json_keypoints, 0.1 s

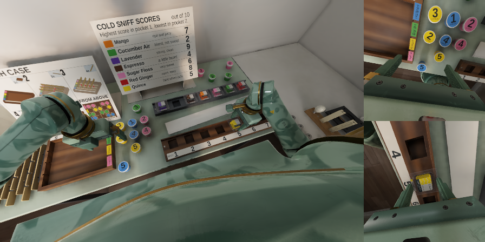R 300 -351 56, 0 0 -100, 100 1 0, 60. L 341 201 142, 0 0 -100, 0 -100 0, 110. Base. Camera 127 -19 573, 44 -14 -89, -30 -95 0
{"right": {"points": [300.1, -351.1, 176.1, 260.0, -351.5, 56.2, 340.0, -350.8, 56.1]}, "left": {"points": [341.3, 201.1, 262.0, 341.5, 135.7, 142.3, 341.5, 265.7, 141.8]}, "base": [0.0, 0.0, 0.000]}

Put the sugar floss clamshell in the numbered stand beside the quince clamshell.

{"right": {"points": [310.3, -351.2, 190.4, 270.4, -351.6, 70.4, 350.3, -350.9, 70.4]}, "left": {"points": [341.4, 201.3, 262.0, 341.6, 135.9, 142.2, 341.6, 265.9, 141.8]}, "base": [0.0, 0.1, 0.000]}
